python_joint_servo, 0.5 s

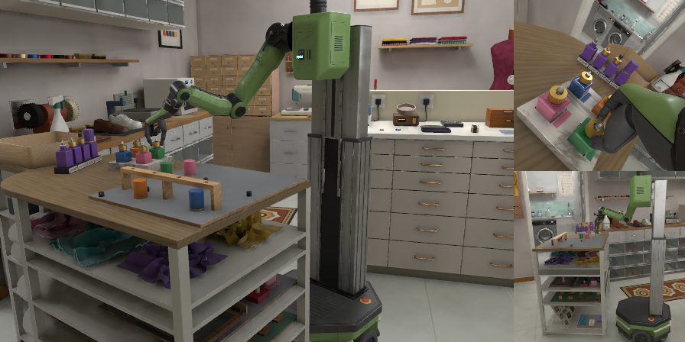R joints 18 28 93 -87 50, 541 -411 973, 1 1 -100, 60 -80 0, 13, tips 13 27 125, 18 65 126, 7 45 70, -10 42 62. Torso joints 825. Base. Camera 1475 1055 1260, -69 -68 -24, -70 72 -2
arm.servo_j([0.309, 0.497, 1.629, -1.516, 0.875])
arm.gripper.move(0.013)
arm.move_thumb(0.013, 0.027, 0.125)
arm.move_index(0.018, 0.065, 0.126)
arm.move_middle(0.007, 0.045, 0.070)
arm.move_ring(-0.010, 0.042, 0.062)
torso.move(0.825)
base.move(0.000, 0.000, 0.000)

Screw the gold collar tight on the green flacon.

arm.servo_j([0.310, 0.496, 1.629, -1.518, 0.875])
arm.gripper.move(0.020)
arm.move_thumb(0.010, 0.022, 0.125)
arm.move_index(0.019, 0.070, 0.126)
arm.move_middle(0.007, 0.045, 0.069)
